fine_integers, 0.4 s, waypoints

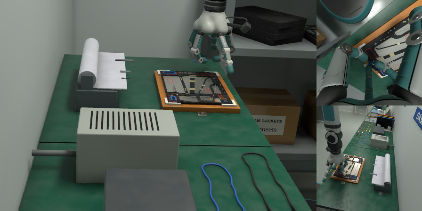R 426 55 57, 1 0 -100, 99 17 1, 24, tips 0 -18 131, 110 -36 130, 14 16 132, -13 16 132, -112 -36 129. Base. Camera 503 1506 488, 4 -93 -37, -100 -6 6
42587,5536,5709,20228,23929,83,2358,0,-1804,13067,11031,-3571,13016,1373,1584,13172,-1295,1573,13196,-11154,-3629,12934,0,0,0

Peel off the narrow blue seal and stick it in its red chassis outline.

40991,5432,3509,20278,23920,20,2080,0,-1838,13064,11123,-3608,12929,1175,1568,13079,-1103,1559,13146,-11176,-3673,12901,2,-2,0
